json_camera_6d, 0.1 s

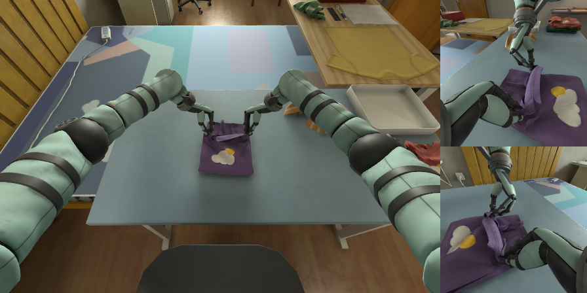R 99 -49 681, -20 93 32, -67 -37 64, 0, tips 12 37 104, 19 45 106, 4 34 102. L -39 -50 682, 19 93 32, -71 35 -61, 0, tips 13 -31 105, 18 -43 106, 5 -44 105. Base. Head 0 50. Camera 1371, 0 -55 -83
{"right": {"position": [0.099, -0.049, 0.681], "rotation": [-0.712, 0.087, -0.697, -0.673, -0.369, 0.641], "gripper": 0.000, "thumb": [0.012, 0.037, 0.104], "index": [0.019, 0.045, 0.106], "middle": [0.004, 0.034, 0.102]}, "left": {"position": [-0.039, -0.050, 0.682], "rotation": [0.676, 0.116, -0.728, -0.713, 0.352, -0.606], "gripper": 0.000, "thumb": [0.013, -0.031, 0.105], "index": [0.018, -0.043, 0.106], "middle": [0.005, -0.044, 0.105]}, "base": [0.000, 0.000, 0.000], "head": [0.001, 0.874]}

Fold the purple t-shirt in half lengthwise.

{"right": {"position": [0.099, -0.051, 0.683], "rotation": [-0.712, 0.098, -0.695, -0.673, -0.379, 0.635], "gripper": 0.000, "thumb": [0.017, 0.065, 0.088], "index": [0.015, 0.022, 0.095], "middle": [0.004, 0.030, 0.100]}, "left": {"position": [-0.039, -0.052, 0.683], "rotation": [0.676, 0.121, -0.727, -0.713, 0.356, -0.604], "gripper": 0.000, "thumb": [0.016, -0.062, 0.089], "index": [0.015, -0.021, 0.094], "middle": [0.004, -0.036, 0.100]}, "base": [0.000, 0.000, 0.000], "head": [0.003, 0.871]}
